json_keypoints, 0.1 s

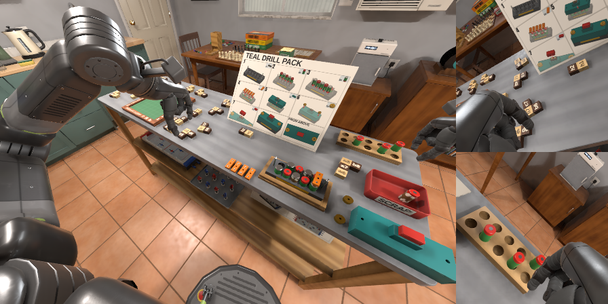R 573 -382 87, -1 0 -100, 99 -10 -1, 18, tips 15 24 124, 15 70 126, 7 43 74, -10 40 66, -21 39 60. L 422 259 170, 0 -1 -100, -100 1 0, 39, tips 15 -9 124, 15 -84 125, 6 -43 74, -10 -40 66, -21 -39 60. Base. Head 18 40. Camera 134 26 416, 64 24 -73, 31 -95 -4
{"right": {"points": [574.5, -382.5, 207.1, 554.4, -380.1, 87.2, 592.5, -384.1, 86.9], "thumb": [15.4, 23.6, 124.2], "index": [15.2, 70.5, 125.6], "middle": [6.7, 43.2, 73.6], "ring": [-9.9, 39.7, 66.2], "little": [-21.2, 38.8, 60.0]}, "left": {"points": [421.1, 260.0, 290.4, 391.9, 259.5, 170.3, 451.1, 259.1, 170.5], "thumb": [15.4, -9.4, 124.5], "index": [15.4, -83.7, 125.5], "middle": [6.2, -43.4, 74.0], "ring": [-10.1, -40.0, 66.0], "little": [-21.3, -38.9, 60.0]}, "base": [0.0, 0.0, 0.000], "head": [0.314, 0.700]}

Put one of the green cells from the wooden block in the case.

{"right": {"points": [629.5, -379.2, 199.5, 610.4, -379.6, 79.5, 648.9, -379.3, 79.6], "thumb": [15.6, 23.5, 124.2], "index": [15.2, 70.3, 125.6], "middle": [6.6, 43.3, 73.8], "ring": [-10.0, 40.0, 65.5], "little": [-20.9, 38.7, 59.9]}, "left": {"points": [421.3, 260.3, 290.3, 392.1, 259.6, 170.2, 451.1, 259.2, 170.4], "thumb": [16.1, -10.0, 124.4], "index": [15.4, -83.5, 125.5], "middle": [6.3, -43.5, 73.9], "ring": [-10.1, -39.6, 65.7], "little": [-21.0, -38.8, 59.9]}, "base": [0.1, 0.2, 0.000]}
